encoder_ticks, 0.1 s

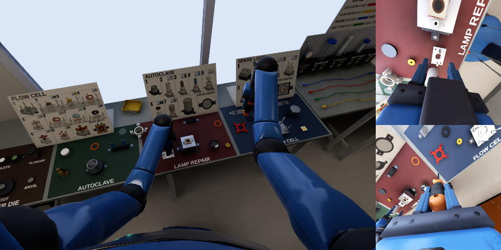R joints 3 42 69 0 -111 -169, 661 -246 272, 0 0 -100, -24 -97 0, 32. L joints -11 16 77 0 -93 -62, 530 130 82, 0 0 -100, -96 -29 0, 51. Torso joints 845. Base. Camera 102 4 910, 57 3 -82, 6 -100 0
2083,2530,2828,2050,785,122,32,1925,2234,2927,2049,985,1337,51,845,0,0,2048

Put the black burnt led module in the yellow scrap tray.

2084,2532,2824,2050,787,121,0,1890,2282,2912,2051,948,1373,48,845,0,0,2048
